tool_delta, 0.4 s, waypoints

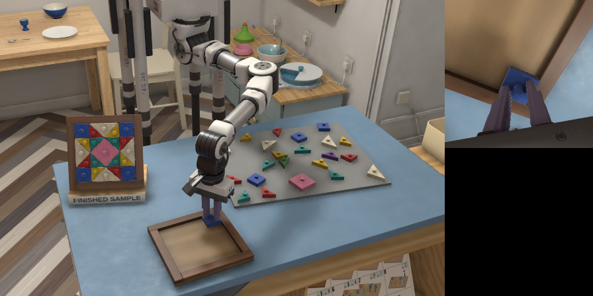R -18 898 1054, 1 100 0, -89 0 46, 21. Base. Camera 936, 1 54 84, 100 -1 0

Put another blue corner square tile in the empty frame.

R472496464500499500500 B500500500
